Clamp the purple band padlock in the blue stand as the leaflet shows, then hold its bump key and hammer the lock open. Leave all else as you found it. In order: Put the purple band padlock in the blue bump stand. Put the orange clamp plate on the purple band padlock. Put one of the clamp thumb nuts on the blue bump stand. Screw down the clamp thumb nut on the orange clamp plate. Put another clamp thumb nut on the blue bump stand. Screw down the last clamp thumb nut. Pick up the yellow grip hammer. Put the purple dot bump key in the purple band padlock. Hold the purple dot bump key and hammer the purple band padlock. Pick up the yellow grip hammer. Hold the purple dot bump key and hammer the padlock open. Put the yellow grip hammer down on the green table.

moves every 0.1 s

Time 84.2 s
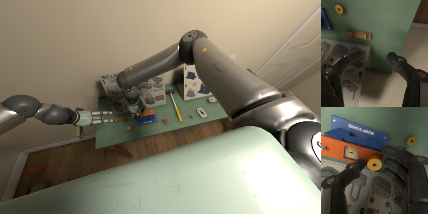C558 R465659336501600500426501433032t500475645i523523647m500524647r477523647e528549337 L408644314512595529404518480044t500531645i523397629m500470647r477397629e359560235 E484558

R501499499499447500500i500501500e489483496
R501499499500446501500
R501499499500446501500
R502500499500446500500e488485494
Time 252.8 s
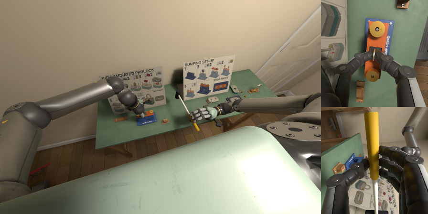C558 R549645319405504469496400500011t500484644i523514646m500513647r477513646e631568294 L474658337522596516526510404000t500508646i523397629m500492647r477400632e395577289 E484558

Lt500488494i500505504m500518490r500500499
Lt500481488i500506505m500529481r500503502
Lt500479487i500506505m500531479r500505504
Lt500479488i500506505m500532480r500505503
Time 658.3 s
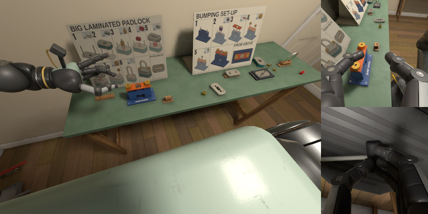C558 R500750236498600498427497431002t500490645i523508647m500510646r477506647e569635258 L459566320589534530531503405036t500528645i523397629m500474646r477402633e360569235 E484558

Rt500502500i500499500m500498500r500501500
Rt500495500i500506500m500503500r500506500
Rt500491500i500510500m500507500r500510500
Rt500489500i500512500m500510500r500512500
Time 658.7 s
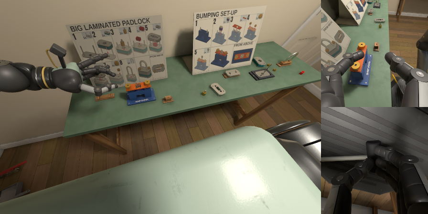C558 R500750236498600498427498431004t500488645i523510647m500511647r477510647e569635258 L459566320589534530531503405036t500528645i523397629m500474646r477402633e360569235 E484558

Rt500488500i500512500m500511500r500512500
Rt500488500i500512500m500512500r500512500
Rt500487500i500512500m500512500r500512500
Rt500489500i500510500m500510500r500510500
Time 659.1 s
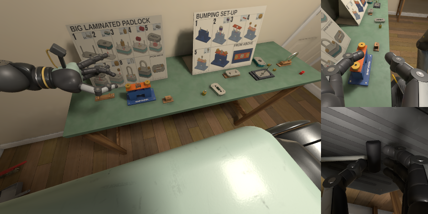C558 R500750236498600498427498431031t500475645i523524647m500524647r477524647e569635258 L459566320589534530531503405036t500528645i523397629m500474646r477402633e360569235 E484558

hold
hold
hold
hold
hold
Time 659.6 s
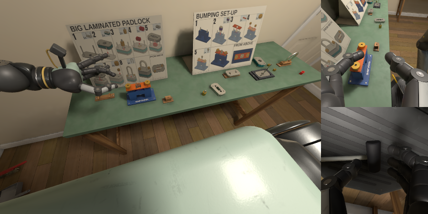C558 R500750236498600498427498431045t500468645i523531647m500531647r477531647e569635258 L459566320589534530531503405036t500528645i523397629m500474646r477402633e360569235 E484558

hold
hold
hold
hold
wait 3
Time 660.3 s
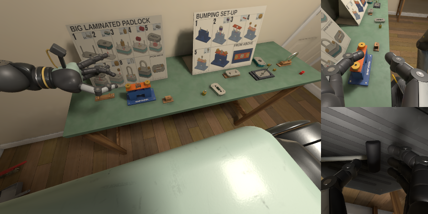C558 R500750236498600498427498431045t500468645i523531647m500531647r477531647e569635258 L459566320589534530531503405036t500528645i523397629m500474646r477402633e360569235 E484558

hold
hold
hold
hold
hold
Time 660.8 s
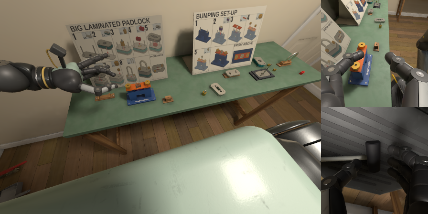C558 R500750236498600498427498431045t500468645i523531647m500531647r477531647e569635258 L459566320589534530531503405036t500528645i523397629m500474646r477402633e360569235 E484558

hold
hold
hold
hold
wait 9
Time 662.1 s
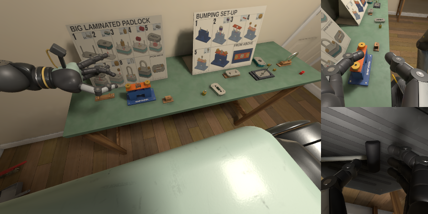C558 R500750236498600498427498431045t500468645i523531647m500531647r477531647e569635258 L459566320589534530531503405036t500528645i523397629m500474646r477402633e360569235 E484558

hold
hold
hold
hold
hold
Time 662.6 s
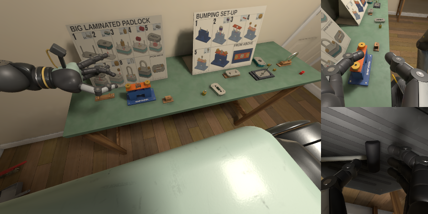C558 R500750236498600498427498431045t500468645i523531647m500531647r477531647e569635258 L459566320589534530531503405036t500528645i523397629m500474646r477402633e360569235 E484558

hold
hold
hold
hold
